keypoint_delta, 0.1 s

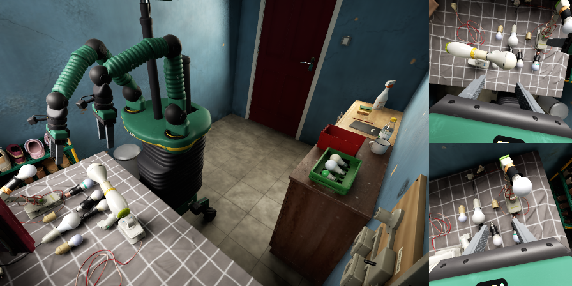R -682 633 753, -23 94 -25, -74 0 67, 60. L -425 517 734, -12 99 -12, -69 0 73, 74. Base. Camera 928, 2 57 82, 100 -4 0

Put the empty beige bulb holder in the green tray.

R503498502500499500500499500 L504498503498501499498501499 B524514502
